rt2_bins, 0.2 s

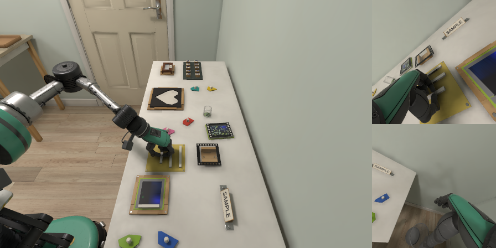R 572 -98 1044, 0 -1 -100, 99 -11 0, 96, tips 15 -12 123, 21 106 124, 4 106 125, -13 107 122, -28 104 102. L 552 371 803, 0 1 -100, -97 -25 0, 0, tips 18 -36 106, 19 -56 108, 7 -43 72, -9 -40 64, -21 -39 58. Base. Camera 730 -74 1410, -14 72 -68, 98 20 1

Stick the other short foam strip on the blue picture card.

0 128 128 128 128 128 128 0 128 128 128 128 128 128 128 128 128 128 128 128 128 128 128 128 128 128 128 128 128 254 128 128 128 128 128 128 128 128 127 128 128 127 128 128 127 128 128 128
